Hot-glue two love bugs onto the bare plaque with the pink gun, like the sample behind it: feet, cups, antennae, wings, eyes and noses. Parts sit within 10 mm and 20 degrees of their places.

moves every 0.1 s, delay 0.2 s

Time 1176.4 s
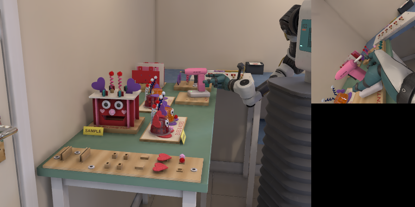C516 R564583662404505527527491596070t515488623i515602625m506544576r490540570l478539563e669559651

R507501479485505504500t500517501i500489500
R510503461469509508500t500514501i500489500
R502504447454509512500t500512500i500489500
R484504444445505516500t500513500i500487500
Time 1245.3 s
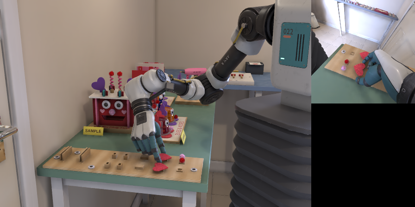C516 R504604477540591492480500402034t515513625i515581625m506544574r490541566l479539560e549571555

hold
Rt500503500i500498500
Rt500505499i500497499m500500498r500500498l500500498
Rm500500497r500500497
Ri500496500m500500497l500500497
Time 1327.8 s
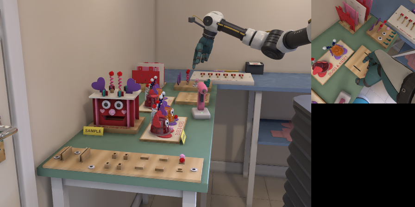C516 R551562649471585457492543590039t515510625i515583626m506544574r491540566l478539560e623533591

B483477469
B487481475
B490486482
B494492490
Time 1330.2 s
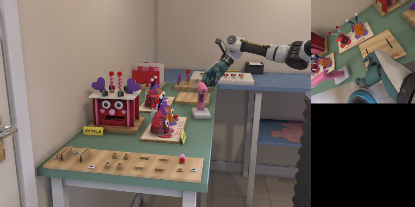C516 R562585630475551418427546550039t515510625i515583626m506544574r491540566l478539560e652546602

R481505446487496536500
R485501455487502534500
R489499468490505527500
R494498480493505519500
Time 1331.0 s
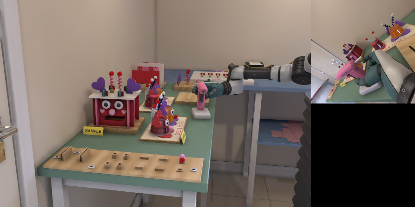C516 R551587602460507409408497540039t515510625i515583626m506544574r491540566l478539560e655560593

hold
hold
R500498498
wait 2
Ri500501500m500500501
R500498499t500495501i501507501m499501512r499499505l501499501
Rt500487500i503515500m498514535r499502526l501497515
Rt500482499i505518499m498537546r496528550l499510538
Rt500484498i505513498m499557536r497558548l494542545
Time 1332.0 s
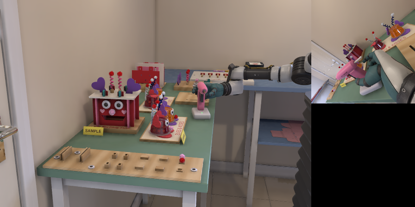C516 R550587602460507408408497540041t515508625i515586626m506543578r490540567l479539560e655561593

Ri503508498m500541515r497557527l492564525
Rm500524501r501534506l492552504
Rm500512499r501516498l499524495
Rt500499500r501509498l501506497
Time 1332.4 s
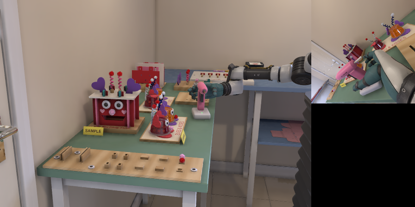C516 R550587602460507408408497540096t515489623i521605624m504597626r486595624l472588608e655561593

Rm500504500l501504498
hold
R500498497t500504501i500494501m500495500r500495500l500499501
R497501487500499500500t500511501i500491501m500488500r500488500l501491504
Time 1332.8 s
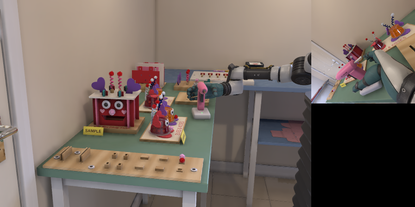C516 R550587602460507408408497540096t515488623i521606624m504606625r488606622l472604603e655561593

R492504475t500508501i500492501m500488500r500488500l501492504
R488505466500498500500t500506500i500494500m500495500r500495500l500494503
R486504463t500501500i500499500r500497500
R487502465t500510501i500495501m500498500l500498501
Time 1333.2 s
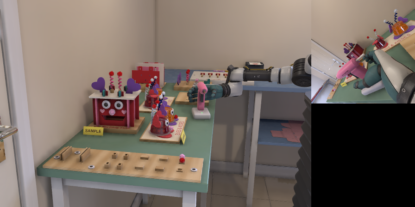C516 R548588595462507408408497538083t515497624i521596625m504595625r488594622l472596606e655564591

R488501468t500503500i500498500
R491500476t500509501i500495501
R494500483t500498500i500500499
hold
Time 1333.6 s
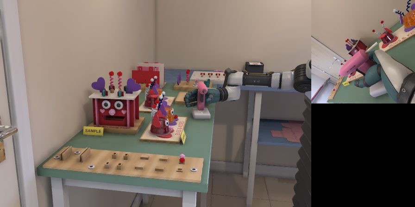C516 R544589584462507408407497538075t515503625i521592626m504593625r488593622l472594607e655567587

R499498496t500496499
Ri500501500
hold
hold
Rt501505500i500486500m500486500r500487500l498498501
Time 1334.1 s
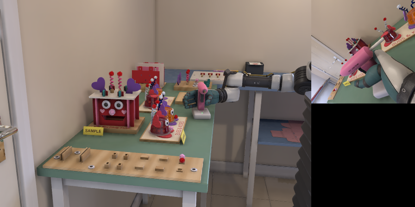C516 R542590581462507408407497538076t515501624i521593625m504593625r488593622l472594607e655569585

Ri501485501m499488501r498485501l496488504
Ri502492502m498492503r497482499l497483505
Ri502492502m499492503r499483497l498483504
Ri501492501m500491502r501483496l501484502
Ri500491501m501488500r502484495l501483500
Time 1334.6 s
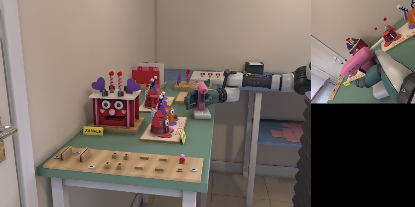C516 R542590581462507408407497538060t516506624i522580627m503581628r485575621l468580612e655569585

Ri499490500m501487499r502485493l502484499
Ri499489499m501487498r502485492l504485498
Ri499487498m500487497r502486491l507487496
Ri499489498m500491498r502487490l508487495
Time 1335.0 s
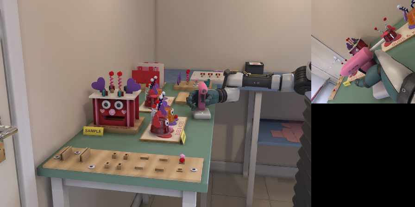C516 R542590581462507408407497538045t516506624i522568628m504566628r488553614l470559612e655569585

Rr502488490l508488494
Rr502489489l506488493
Rr501491488l504490494
Rt501513500i499493496m501488492r501493490l499504500
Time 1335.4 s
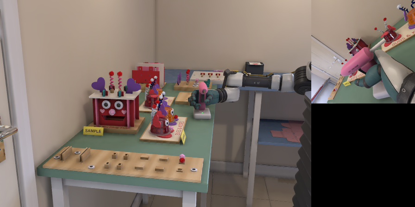C516 R542590581462507408407497538034t516506624i521556626m504555626r490538603l478545607e655569585

Rr501493487l502498497
Rt501510500i500493496m501490492r501494488l503496495
Rt501509500i500494496m501495494r500497490l504493493
Rt500506501i500494496m500496495r500500493l504493493
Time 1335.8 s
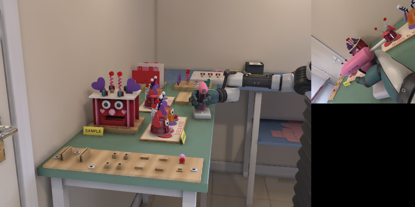C516 R542590581462507408407497538014t517517624i520548622m505544618r492526586l480538602e655569585

Ri499495496m500497494r500501494l504493492
Rt499500501i499496496m500498495r500501494l505493491
Rt498494501i500497496m500498495r499501494l504495492
R501499499t497488500i500497496m500498494r499501494l504497493
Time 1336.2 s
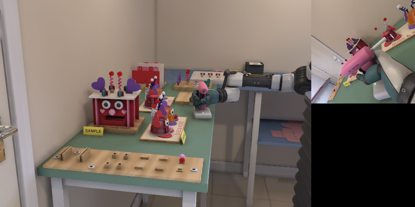C516 R542590581462507408407497538002t517523625i520541617m505539611r492525577l482530594e655569585

Rt496484500i500497496m500498495r499501494
hold
hold
R501486499t503518498i500498496m500500499l502501497
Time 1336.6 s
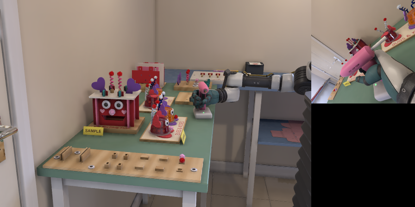C516 R542590581462507408407497538011t515512626i520538612m505537604r492525575l483527589e655569585

R499474499502500500500t504523497i500498496
R492460500508499502500t503517497i500498496
R485456501515498504500t502508498i500498496
R476449505525497506500i500499496l502501499
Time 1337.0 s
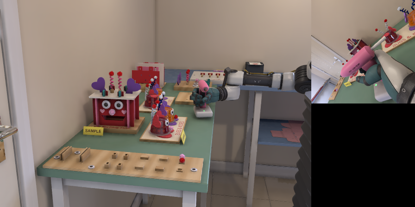C516 R542586581462507408408497538000t516521625i520535608m505536603r491525574l482528587e656568587

R471445510532497508500t500502499
R471446515537498508500
R475450518538499507500
R481456522539501505500
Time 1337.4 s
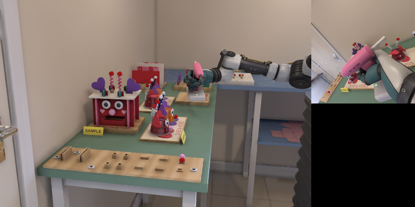C516 R534569584464530412407480531000t518527623i520534603m505536603r491525575l481529587e650563591

R485460526539502503500
R489467530539502501500
R491471533539502498500
R493476536538503496500
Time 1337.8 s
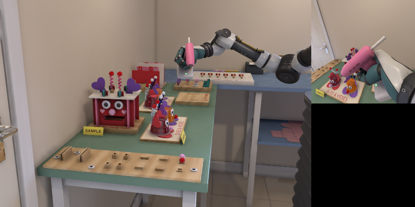C516 R526554593460566436409461516000t517528622i520534603m505536603r491525575l481529587e638558592

R494480535534503495500
R496486528527503495500
R497491518519502496500
R498495509511501498500
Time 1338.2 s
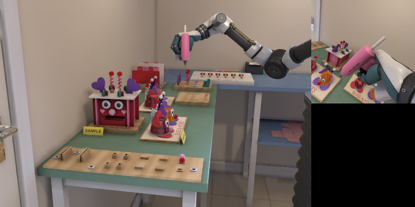C516 R522546610462590479408461498000t517528622i520534603m505536603r491525575l481529587e622551589

hold
hold
hold
B500499501
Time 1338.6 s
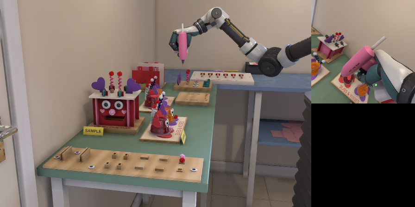C516 R521545614464593492407464494000t517528622i520534603m505536603r491525575l481529587e620550588

B501495509
B503486525
B505475543
B507466557
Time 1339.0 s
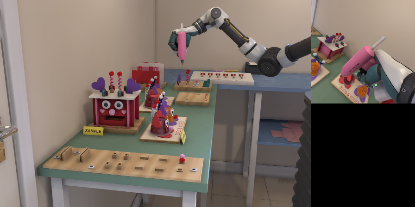C516 R519544613464593491407464492000t517528622i520534603m505536603r491525575l481529587e619551588

B508461566
B508459569
R501497497 B508460567
B508465560
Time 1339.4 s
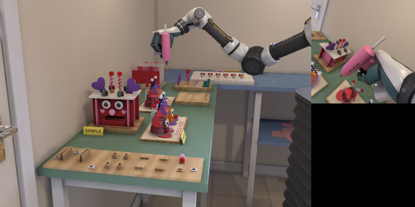C516 R499545604466593485410464477000t517528622i520534603m505536603r491525575l481529587e603550594

B506473547
B503483531
hold
R504495498501500500500
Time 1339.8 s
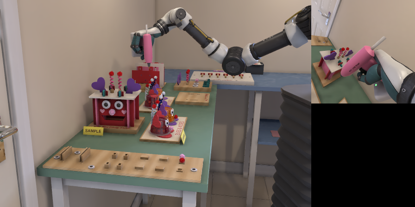C516 R481545591469593480414464463000t517528622i520534603m505536603r491525575l481529587e584551598

hold
hold
R500500502
hold
